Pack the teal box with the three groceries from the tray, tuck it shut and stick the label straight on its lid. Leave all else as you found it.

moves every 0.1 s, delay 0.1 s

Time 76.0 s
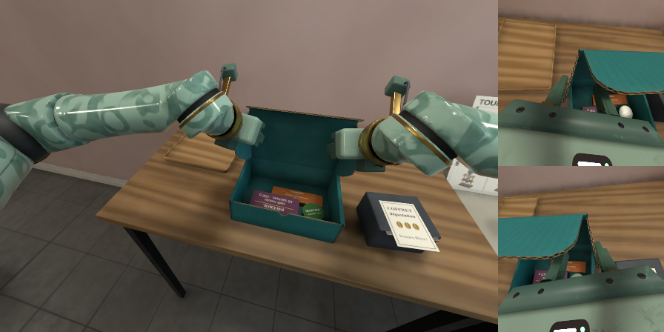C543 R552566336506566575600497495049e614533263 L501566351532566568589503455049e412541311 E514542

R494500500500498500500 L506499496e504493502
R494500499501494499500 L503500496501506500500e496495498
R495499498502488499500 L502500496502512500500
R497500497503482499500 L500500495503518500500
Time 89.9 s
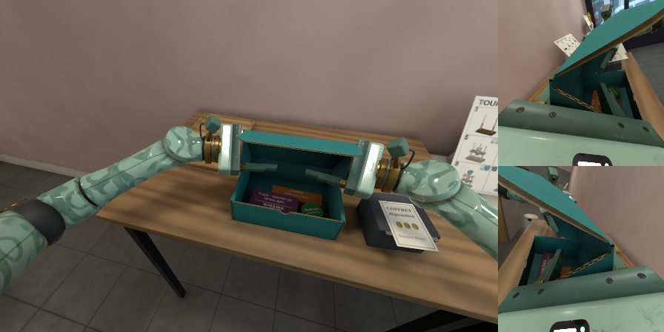C543 R536573337414509550538447576065e617578245 L516573341599510505499553415064e404579296 E514542

R496512490514499498500 L499510490514500497500
R497511492511499498500 L500508492511500497500
R497510493509500499500 L500507494509500498500
R498507496505500500500 L501504496506501499500
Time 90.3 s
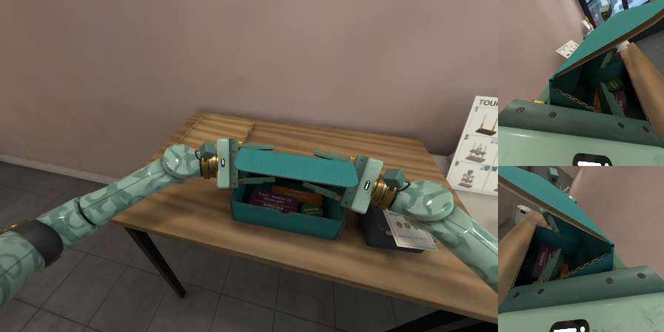C543 R535578333414502550535430563065e614585240 L515578337600503507502570428064e404586290 E514542

L501501498
R499502499
hold
L502499499500500500522
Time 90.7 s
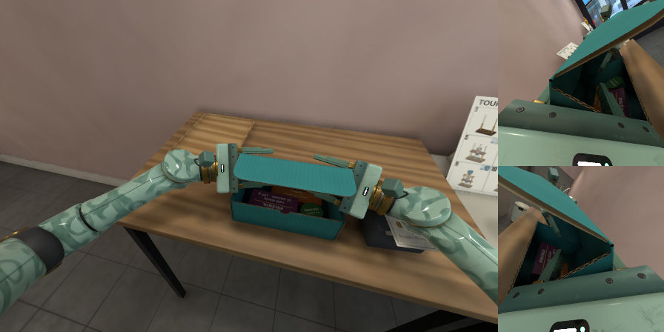C543 R535579332414501550534427559065e613587239 L514579336600502506503573432064e404588288 E514542

hold
R499502499499500501500
hold
L499499500
R499502498499499500500 L493498499
